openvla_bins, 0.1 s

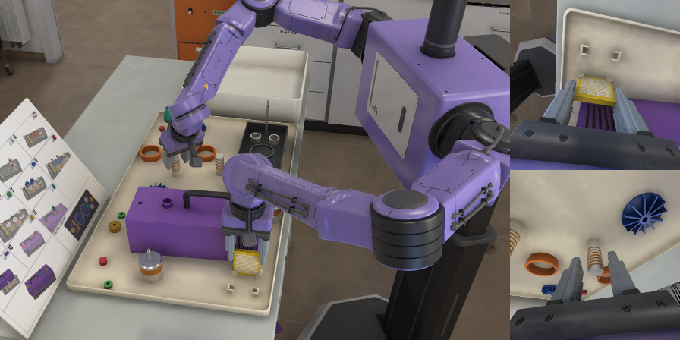R -199 -26 1357, -26 50 83, -81 35 -47, 38. L -16 172 1101, -2 79 62, -99 -11 10, 55. Base. Camera 1742, 2 -79 -62

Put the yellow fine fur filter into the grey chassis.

128 124 126 118 133 122 104 128 128 128 128 128 128 139 128 128 128
